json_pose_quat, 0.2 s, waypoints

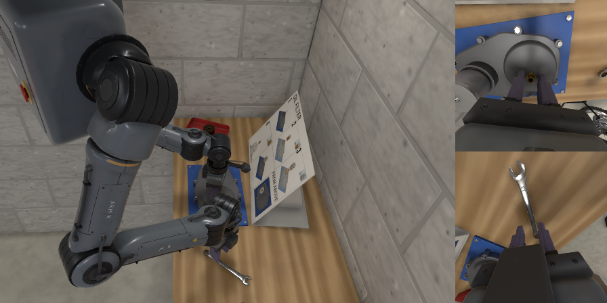R 232 -264 902, 0 0 -100, -97 -23 0, 30. L 344 -82 914, 0 0 -100, -75 -66 0, 28. Base. Camera -156 -711 1879, 47 55 -69, 80 -59 7
{"right": {"position": [0.232, -0.264, 0.902], "rotation": [0.001, -0.783, 0.622, 0.000], "gripper": 0.030}, "left": {"position": [0.344, -0.082, 0.914], "rotation": [0.002, 0.911, -0.412, -0.001], "gripper": 0.028}, "base": [0.000, 0.000, 0.000]}

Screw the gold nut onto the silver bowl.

{"left": {"rotation": [0.003, 0.911, -0.412, -0.001], "gripper": 0.000}}
